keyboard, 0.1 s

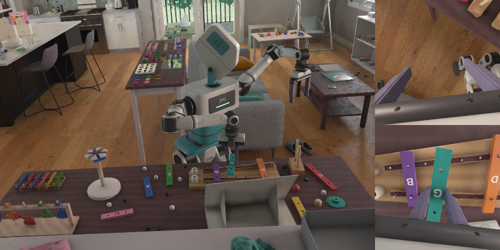R 166 972 1470, -1 100 0, 98 1 -20, 33. L 606 781 1830, 0 100 0, -80 0 -60, 128. Base. Camera 1830, -3 45 89, 100 7 0

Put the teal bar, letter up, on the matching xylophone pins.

R> d4 f8 w4 q2 x32
